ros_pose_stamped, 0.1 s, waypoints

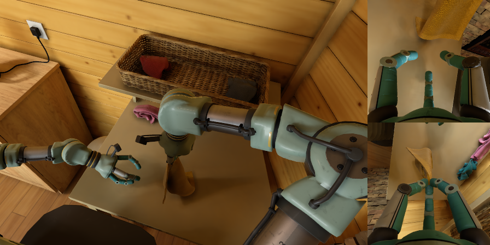R 432 -97 311, 16 3 -99, 98 -10 15, 0, tips 0 -9 148, 8 5 149, -5 5 148. L 418 56 75, 14 -85 -50, -50 -50 71, 53, tips 0 34 147, 29 -17 147, -30 -17 147. Base. Camera 118 -174 874, 60 13 -79, 29 -95 7
right_pose: {position: {x: 0.4319, y: -0.0969, z: 0.3106}, orientation: {x: 0.738, y: 0.670, z: 0.070, w: 0.040}}
right_gripper: {position: 0.0004}
right_thumb: {thumb_x: 0.0000, thumb_y: -0.0085, thumb_z: 0.1482}
right_index: {index_x: 0.0076, index_y: 0.0047, index_z: 0.1485}
right_middle: {middle_x: -0.0054, middle_y: 0.0046, middle_z: 0.1484}
left_pose: {position: {x: 0.4179, y: 0.0564, z: 0.0745}, orientation: {x: 0.845, y: -0.192, z: 0.188, w: 0.462}}
left_gripper: {position: 0.0527}
left_thumb: {thumb_x: 0.0000, thumb_y: 0.0344, thumb_z: 0.1469}
left_index: {index_x: 0.0294, index_y: -0.0169, index_z: 0.1466}
left_middle: {middle_x: -0.0300, middle_y: -0.0174, middle_z: 0.1468}
base: {forward: 0.0000, left: 0.0000, turn_left: 0.000}

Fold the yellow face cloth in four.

right_pose: {position: {x: 0.4325, y: -0.0972, z: 0.3103}, orientation: {x: 0.757, y: 0.648, z: 0.073, w: 0.037}}
right_gripper: {position: 0.0205}
right_thumb: {thumb_x: 0.0000, thumb_y: 0.0128, thumb_z: 0.1361}
right_index: {index_x: -0.0178, index_y: -0.0101, index_z: 0.1294}
right_middle: {middle_x: 0.0185, middle_y: -0.0105, middle_z: 0.1294}
left_pose: {position: {x: 0.4170, y: 0.0549, z: 0.0737}, orientation: {x: 0.845, y: -0.191, z: 0.188, w: 0.463}}
left_gripper: {position: 0.0525}
left_thumb: {thumb_x: 0.0000, thumb_y: 0.0343, thumb_z: 0.1468}
left_index: {index_x: 0.0293, index_y: -0.0168, index_z: 0.1467}
left_middle: {middle_x: -0.0299, middle_y: -0.0182, middle_z: 0.1472}
base: {forward: 0.0002, left: 0.0000, turn_left: 0.000}
